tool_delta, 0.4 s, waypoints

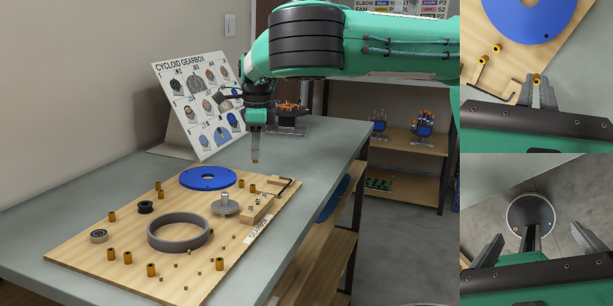R 498 25 1218, -1 100 -1, 62 1 78, 110. L 63 335 941, 0 100 0, 7 0 100, 11. Base. Camera 403, 0 33 94, 100 0 0

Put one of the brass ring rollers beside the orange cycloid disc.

R501501500500500500500 L461646460500500500489 B500500500
